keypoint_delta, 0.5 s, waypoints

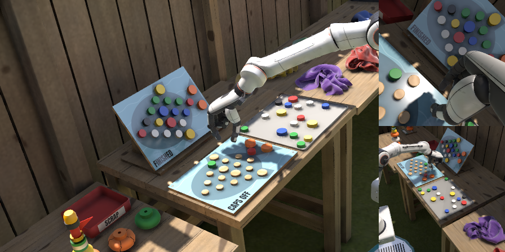R -4 877 1503, 0 100 0, -89 0 46, 21, tips 21 37 177, 22 96 178, 9 61 104, -14 58 91, -31 56 82. Base. Camera 1764, -8 47 88, 99 16 0

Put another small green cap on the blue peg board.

R566514614491500494514500509t500500500i500499500m500501501r500499503l501499503 B500500500
